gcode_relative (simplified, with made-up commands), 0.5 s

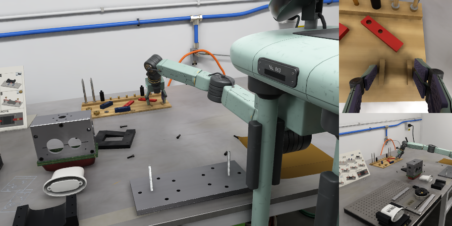R 1000 223 34, 50 -7 -86, 1 -100 9, 69. Base. Camera -477 496 516, 91 -21 -35, -25 -97 -6

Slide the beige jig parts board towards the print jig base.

G91 G1 X0.0 Y0.0 Z0.0 A0.0 B0.0 C0.0 S44.8
